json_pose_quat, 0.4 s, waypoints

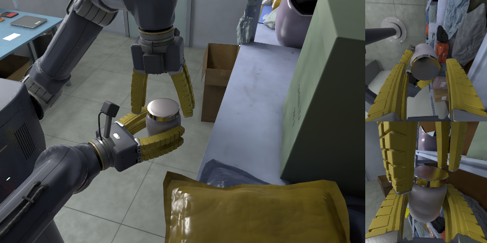R 583 9 1448, 57 82 -5, 82 -57 0, 74. L 579 0 1496, 9 -5 -99, 99 10 9, 88. Camera 733 -470 1888, -18 74 -65, 96 26 3
{"right": {"position": [0.583, 0.009, 1.448], "rotation": [0.320, -0.643, -0.335, -0.610], "gripper": 0.074}, "left": {"position": [0.579, 0.000, 1.496], "rotation": [0.052, 0.672, 0.739, 0.011], "gripper": 0.088}}

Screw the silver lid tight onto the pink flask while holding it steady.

{"right": {"position": [0.583, 0.009, 1.449], "gripper": 0.055}, "left": {"position": [0.578, 0.000, 1.493], "rotation": [0.009, 0.387, 0.922, -0.001], "gripper": 0.087}}
